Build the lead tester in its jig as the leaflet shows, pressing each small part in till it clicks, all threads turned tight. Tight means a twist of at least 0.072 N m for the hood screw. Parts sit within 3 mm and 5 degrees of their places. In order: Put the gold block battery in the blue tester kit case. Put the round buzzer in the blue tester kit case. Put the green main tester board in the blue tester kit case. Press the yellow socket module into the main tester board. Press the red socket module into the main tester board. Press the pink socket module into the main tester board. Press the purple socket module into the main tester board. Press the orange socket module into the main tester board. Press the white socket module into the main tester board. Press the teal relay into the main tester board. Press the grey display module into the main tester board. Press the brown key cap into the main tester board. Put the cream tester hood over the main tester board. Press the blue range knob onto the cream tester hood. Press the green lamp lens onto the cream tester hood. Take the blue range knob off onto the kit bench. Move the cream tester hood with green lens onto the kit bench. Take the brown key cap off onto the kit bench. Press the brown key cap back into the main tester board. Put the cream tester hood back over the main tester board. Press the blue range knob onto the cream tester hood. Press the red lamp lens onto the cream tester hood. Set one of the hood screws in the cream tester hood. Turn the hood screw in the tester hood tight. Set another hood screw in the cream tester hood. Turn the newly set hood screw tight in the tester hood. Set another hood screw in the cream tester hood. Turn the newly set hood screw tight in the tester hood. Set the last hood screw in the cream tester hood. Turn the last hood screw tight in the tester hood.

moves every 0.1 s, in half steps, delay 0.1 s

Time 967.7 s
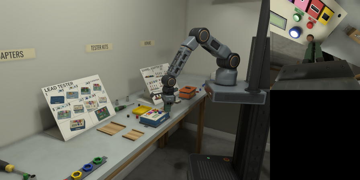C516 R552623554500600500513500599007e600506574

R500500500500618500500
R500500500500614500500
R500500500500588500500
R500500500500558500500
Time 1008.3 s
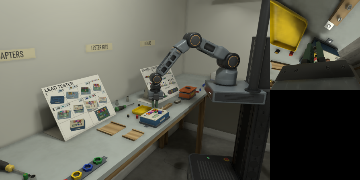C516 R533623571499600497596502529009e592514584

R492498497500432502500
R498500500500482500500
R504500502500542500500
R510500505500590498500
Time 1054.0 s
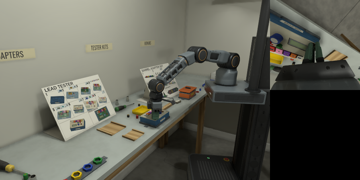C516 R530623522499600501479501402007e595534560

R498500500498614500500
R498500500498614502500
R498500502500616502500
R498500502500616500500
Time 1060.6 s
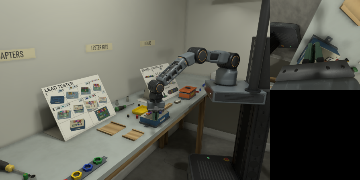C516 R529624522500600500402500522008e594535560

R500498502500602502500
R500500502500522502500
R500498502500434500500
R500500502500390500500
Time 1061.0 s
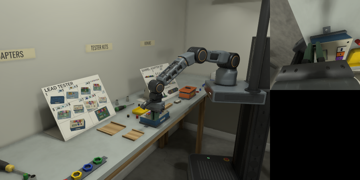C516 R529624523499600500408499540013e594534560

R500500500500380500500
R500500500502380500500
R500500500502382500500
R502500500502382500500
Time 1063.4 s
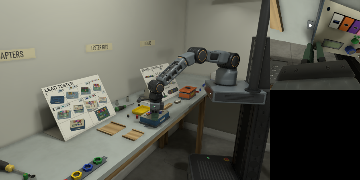C516 R529624522499600500488500599012e594535560

hold
R500500500500496500500
hold
hold
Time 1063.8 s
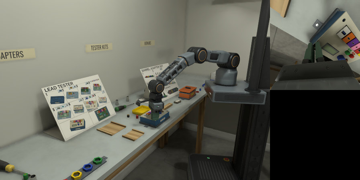C516 R529624522499600500477500597008e594535560

hold
R500498500500548500500
R500498500500598500500
R500498500500618500500
R500498500498618500500
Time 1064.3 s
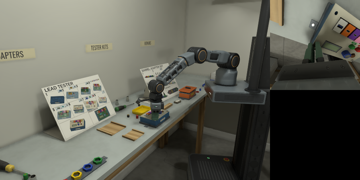C516 R529624523499600501533500595008e594535560

R500498500498618500500
R500498500500618500500
R500498500500618500500
R500498498500620502500
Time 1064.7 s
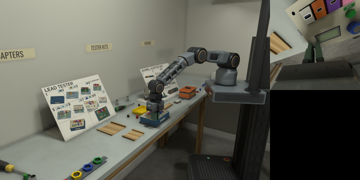C516 R529624523500600500589500546008e594535560

R500498498500620502500
R498498498500620502500
R498498498500620500500
R498498498500620502500
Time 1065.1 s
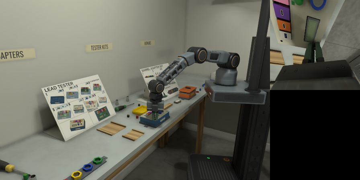C516 R530624523500600500587500451008e594535560

R496498498500620502500
R496498500500618502500
R496498500500618502500
R496498500500620502500
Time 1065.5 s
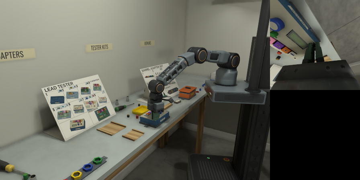C516 R530624522500600500530500405008e594534560

R496498500500620502500
R496498500500620502500
R496498500500620502500
R496498502500620502500
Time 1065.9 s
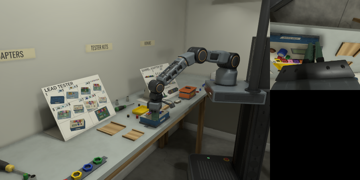C516 R530624522500600500437500423008e594535560

R498498502500620502500
R498498502500620502500
R498498502500620502500
R498498502500620502510
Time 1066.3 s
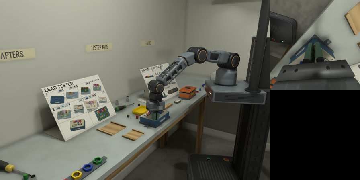C516 R529624522500600500400500500008e594535560

R498500502500618502505
R500500502500604500500
R500500502500522500500
R500500500500434502500
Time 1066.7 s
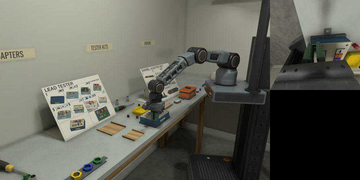C516 R529624523500600500417500555013e594535560

R500498500500390502500
R500500500502382500500
R500500500502380500500
R500500500502380500500
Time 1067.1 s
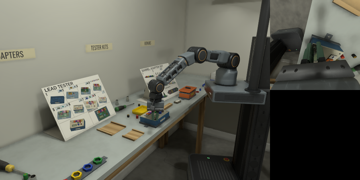C516 R529624522499600500401499486013e594535560

R500500500500382500500
R500500502500382498500
R500500502502380498500
R500500500502380500500
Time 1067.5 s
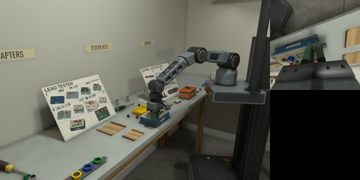C516 R529624523499600500447500415013e594535560

R500500498500380500500
R500500500500382500500
R500500502500382500500
R500498500500382500500
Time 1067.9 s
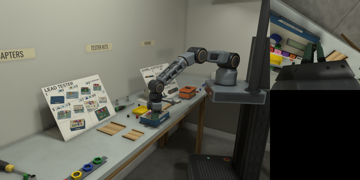C516 R529624522499600500542501409013e594534560

R500500500502380500500
R500500500502380500500
R502500500502380500500
R500500500500382500500
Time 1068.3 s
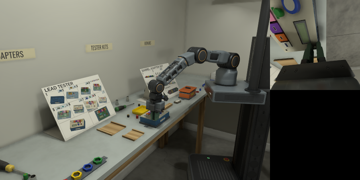C516 R529624522499600500593501464013e594534560

R500500500500382500500
R500500502502380498500
R500500500502380500500
R500500500500382500500
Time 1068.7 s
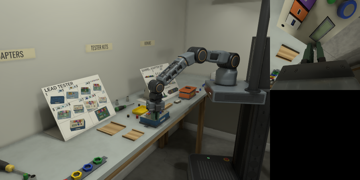C516 R529624522499600501581500558013e594535560

R500498500500382500500
R500500500500380500487
R500500500500380500500
R500500500502390500500
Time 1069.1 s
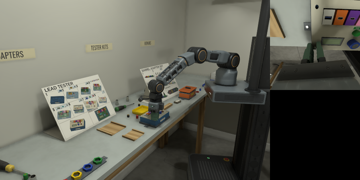C516 R529624522499600500507500600013e594535560

R500500500502430500500
R500500500500474500500
hold
hold
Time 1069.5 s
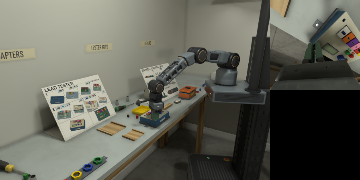C516 R529624522499600500476499597008e594535560

R500500500500500500500
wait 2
R500500500500548500500
R500500500500598500500
R500500500498618500500
R500500500498618500500
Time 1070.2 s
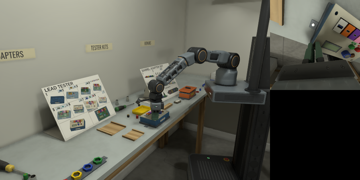C516 R529624523499600501532500595008e594535560

R500500500498618500500
R500500500500620500500
R500500498500620502500
R500500498500620502500
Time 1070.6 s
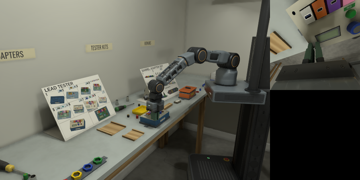C516 R529624523499600501593500536008e594535560

R500500498498618500500
R498500498498618500500
R498500498498620502500
R498500498500620502500
